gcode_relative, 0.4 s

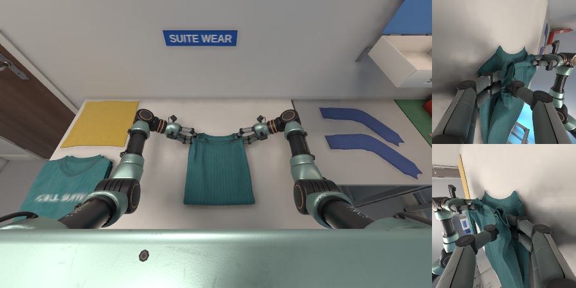R 555 -104 836, 1 84 -54, 0 -54 -84, 1, tips 0 -8 143, 12 9 146, -12 11 146. L 556 95 837, 0 -84 -54, 0 -54 84, 0, tips 0 9 144, 12 -8 146, -12 -10 146. Base. Head 0 58. Camera 123 0 1480, 53 0 -85, 0 -100 0

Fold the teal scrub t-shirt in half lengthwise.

T1 G91 G1 X0.1 Y2.7 Z3.5 A0.0 B0.0 C0.0 S21.8
T1 M100 (thumb) 0.0 -20.7 4.3
T1 M100 (index) 0.0 17.6 2.6
T1 M100 (middle) 0.0 17.0 2.9
T2 G91 G1 X0.0 Y-3.0 Z3.8 A0.0 B0.0 C0.0 S21.8
T2 M100 (thumb) 0.0 19.7 5.6
T2 M100 (index) 0.0 -17.8 3.3
T2 M100 (middle) 0.0 -17.9 3.9
